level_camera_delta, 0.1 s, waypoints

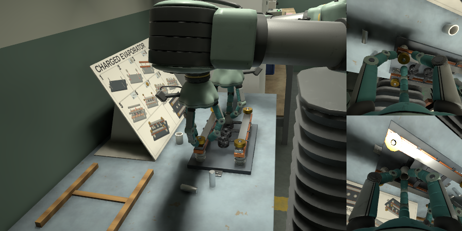R 135 358 833, 1 100 1, -33 1 -94, 17, tips 0 -16 145, 15 9 145, -14 8 146. L 41 359 694, 0 100 0, -49 0 87, 37, tips 0 26 146, 23 -13 147, -23 -14 147. Base. Camera 1289, -3 39 92, 100 8 0

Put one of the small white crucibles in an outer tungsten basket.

R500506500500500501485t500513494i484490491m516491491 L500500500500500500499t500500501i500500500m500500500 B500500500
